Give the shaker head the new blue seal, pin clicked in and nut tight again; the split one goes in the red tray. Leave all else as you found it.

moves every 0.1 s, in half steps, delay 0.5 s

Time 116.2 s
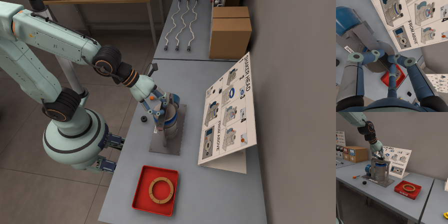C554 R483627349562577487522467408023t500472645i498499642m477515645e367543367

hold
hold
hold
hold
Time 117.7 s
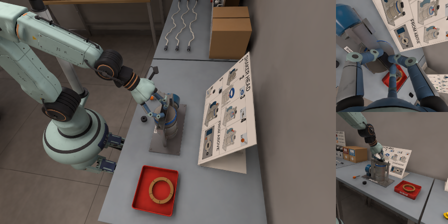C554 R483631349562577487521468408026t500468645i500500641m474517646e368543367

Rt500509499i488493497m512492497
Rt500518496i478488492m521488492
Rt500500501i504503501m498501501
R500500498498500500500m492505502
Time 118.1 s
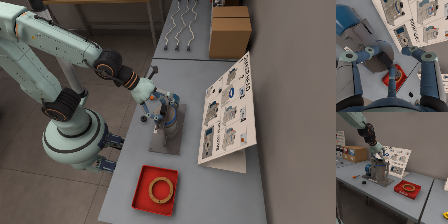C554 R483630349562577488521468408064t500459645i532518646m465521646e368543367

Rt500490503m489506503
Rt500492502m494503501
R500498500t500493502m498501501
R500492500t500493501m499500500
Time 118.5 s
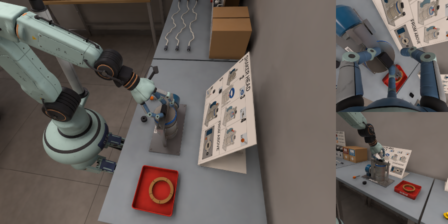C554 R483631349562578488521468408038t500469644i519511642m475515644e368543367

R496486503498496502500t500494501
R489478506499494504500t500498500m501499500
R478476512497488507500t500502500
R467480520496482511500t500504499
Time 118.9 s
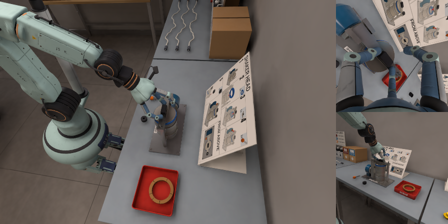C554 R483630349562578487521468408060t500463646i533519646m466520647e368543367

R461492530495478515500
R458504538495474517500
R462512546495470517500
R465518553493468519500
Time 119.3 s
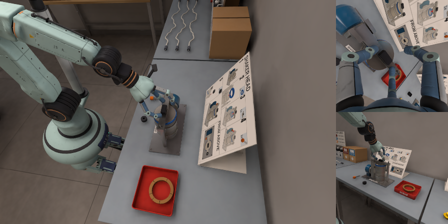C554 R481627350560579489525468409065t500457647i534520646m466520647e364543367

R471522554493470519500
R476528557493470519500
R478530559495470519500
R480530558496470521500
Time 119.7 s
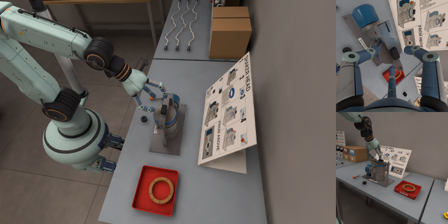C554 R472626357553585496545468417062t500461646i534520646m466520647e358544366

R482532558494470521500
R486536557493470519500
R488538555495470519500
R488540557495468519500
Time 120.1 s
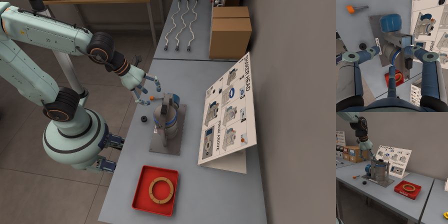C554 R466631369541591502567471431062t500461646i534520646m466520647e360544362

R490540555495470519500
R491542552495470519500
R493546550495470519500
R494550546495470517500
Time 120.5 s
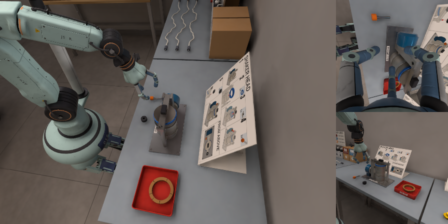C554 R462639382526596504584480450062t500461646i534520646m466520647e371543360

R495550540495472517500
R497546529497476515500
R499534518498482511500
R498524511497488507500
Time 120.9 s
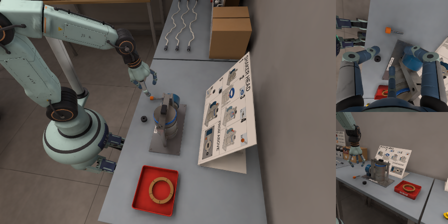C554 R459648394510599504595491472062t500461646i534520646m466519647e385544364

R499514506499494504500
R500506502500498502500
R500502500
hold
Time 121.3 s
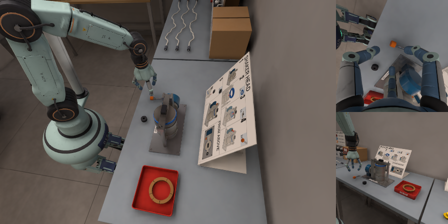C554 R458658401498600501600502491062t500461646i534520646m466519647e397547369

hold
hold
R500510498t500511500i490494500m511494500
R500520498
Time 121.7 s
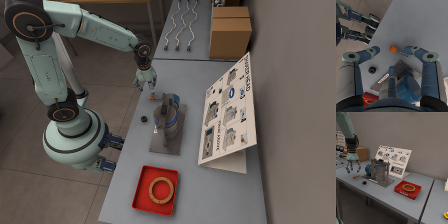C554 R458661403495600500600505495062t500461646i534520646m466519647e399548370

R497532496t500508500i493496500m507496499
R497540496t500509497i489493496m512493495
R497544496500502500500t500503500i498498500m502499500
R500542498t500509497i488493495m513492495
R500534498t500497502i502501502m497501502
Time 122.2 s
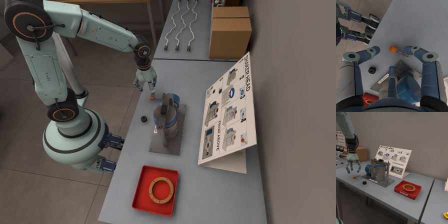C554 R458662402495600500600505495058t500463646i532519647m468519647e399548370

R500522498t500498502m496502502
R500514500t500496502m493504503
R498508500i503502501
hold
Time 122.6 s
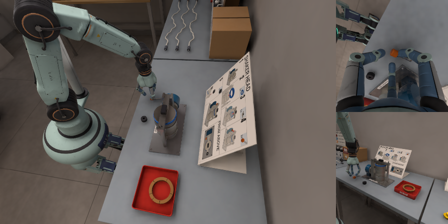C554 R458671402495600500600505494032t500475645i521512645m480512645e405551373

R500500500
hold
hold
Rt500513500i490494501m510494501
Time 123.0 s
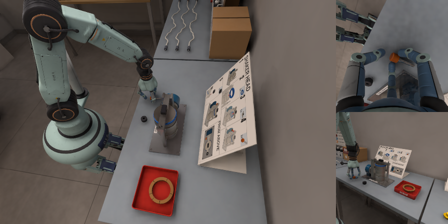C554 R458676401495600500600505494035t500474647i522512647m478513647e407552374

hold
Ri489494500m511494500
Ri486493496m514493496
Ri484493494m516493494
hold
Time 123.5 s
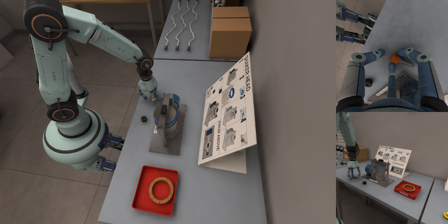C554 R458676401495600500600505494033t500476647i522512647m478512647e407552374

Ri485497495m516497495
hold
hold
Rt500502499m515498494
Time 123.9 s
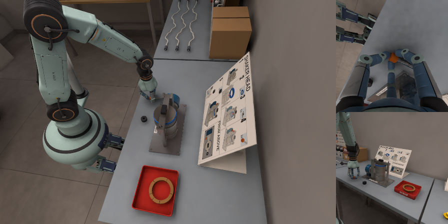C554 R458676401495600500600505494016t500486647i516506649m484506649e407552374

hold
hold
R500498500
R500494500
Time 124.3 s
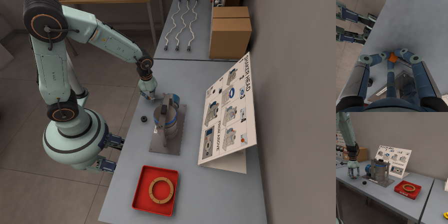C554 R458676401495600500600505494016t500486647i516506649m484505650e407552373

R500486500
R500482500
R500480500
R502480502
R500484502
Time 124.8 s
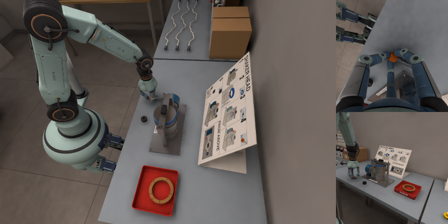C554 R458675401495600500600505494016t500486647i516506649m484505649e407551373

R500490500
hold
hold
hold
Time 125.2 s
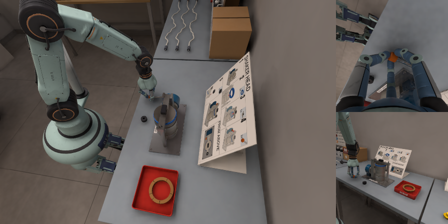C554 R458672401495600500600505494016t500486647i516506649m484505649e404550372

hold
hold
R497488494
R493474485500502500500
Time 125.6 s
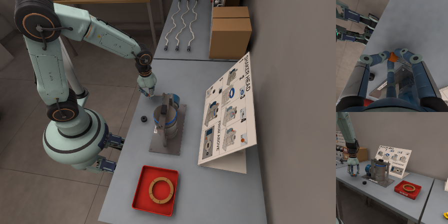C554 R458670401495600500600505494016t500486647i516506649m484505649e403550372

R489456472500504498500
R486442458499504496500
R484428444499506496500
R482420434500508498500
R487422431498508498500
R496426432497508496500
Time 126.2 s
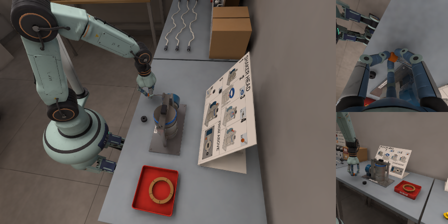C554 R457666399495600500600505493016t500486647i517506649m484505649e398548369

R509438439498506498500
R522454451498504498500
R530472466
R531486480498502500500
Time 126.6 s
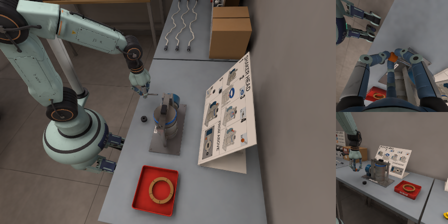C554 R453650387498600501599502488016t500486647i516506649m484505649e381544363

R525494491
R515500495
R506500499
R502500500
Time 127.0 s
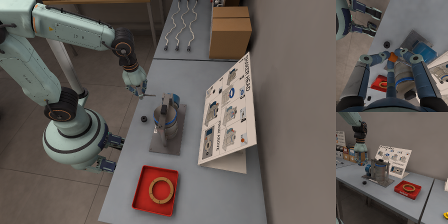C554 R455638375500600500599500484016t500486647i516506649m484505649e376543363

hold
hold
hold
R502500500
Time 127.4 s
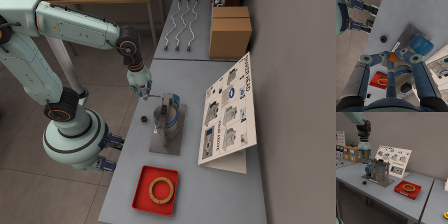C554 R460637373500600500599500484016t500486647i516506649m484505649e380544364

R504500499
R506500499
R508500499
R511500496500500498500
R515500495
R518500497
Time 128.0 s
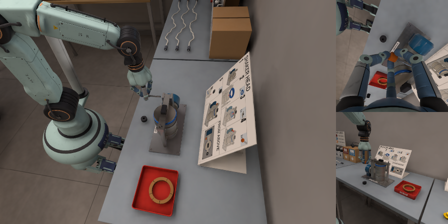C554 R460637373500600500599500484016t500486647i516506649m484505649e380544364

R520500496
R522500496
R522500496
R524500496
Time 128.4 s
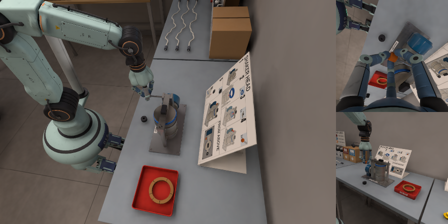C554 R462637372501600500599499484016t500486647i516506649m484505649e381544364

R528500495t500501499
R530500495t500503499
R528500495t500505498i485501495m515501495
R530498497t500510497i485504496
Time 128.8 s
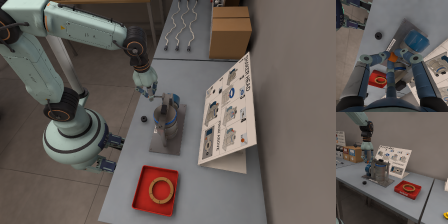C554 R466637371501600499599499484016t500486647i517506649m484505649e385545364

R528500497t500513495m515504495
R524500496t500516494i485503495m515503495
R520500496
R518500497
